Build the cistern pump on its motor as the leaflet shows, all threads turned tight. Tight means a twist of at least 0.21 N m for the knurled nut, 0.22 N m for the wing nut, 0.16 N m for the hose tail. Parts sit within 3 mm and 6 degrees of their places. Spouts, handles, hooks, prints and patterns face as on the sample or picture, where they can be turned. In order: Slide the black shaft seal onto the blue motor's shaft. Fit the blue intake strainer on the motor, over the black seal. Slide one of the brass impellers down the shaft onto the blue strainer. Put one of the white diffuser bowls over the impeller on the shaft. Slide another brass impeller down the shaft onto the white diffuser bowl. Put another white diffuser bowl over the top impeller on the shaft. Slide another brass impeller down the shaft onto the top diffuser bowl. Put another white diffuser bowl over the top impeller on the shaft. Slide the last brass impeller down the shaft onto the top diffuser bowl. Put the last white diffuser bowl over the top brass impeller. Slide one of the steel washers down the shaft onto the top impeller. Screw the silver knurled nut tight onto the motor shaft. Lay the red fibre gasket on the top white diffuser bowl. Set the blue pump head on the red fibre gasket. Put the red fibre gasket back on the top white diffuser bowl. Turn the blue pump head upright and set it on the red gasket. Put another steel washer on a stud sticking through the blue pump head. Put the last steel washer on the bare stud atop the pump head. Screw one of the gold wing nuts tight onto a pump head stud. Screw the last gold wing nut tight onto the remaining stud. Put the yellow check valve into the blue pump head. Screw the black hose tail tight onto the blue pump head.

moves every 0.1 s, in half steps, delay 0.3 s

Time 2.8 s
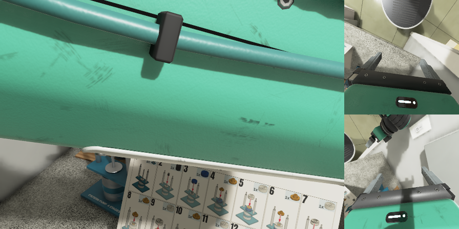C528 R446548370416552519460420544110e549518286 L398607344500600500400500508110e319587307

R490446533489526531500e504486502
R496440541486532538500e503488501
R505436552482538543500e504482502
R519436562477544546500e502484503
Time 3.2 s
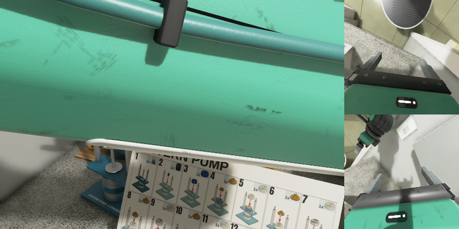C528 R444541374412540526478418552110e550517286 L398607344500600500400500508110e319587307

R533438569472550549500e504484499
R551446574469558551500e505482497
R572460577463564550500e506480494
R590480575461566549500e506480494
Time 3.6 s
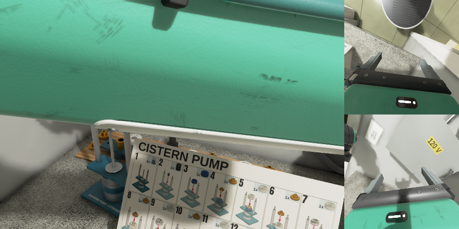C528 R447528386414518547520426565110e551513286 L398607344500600500400500508110e319587307

R606500567458570549500e504480495
R619526554451572546500
R626548535447574544500
R627566513445576540500
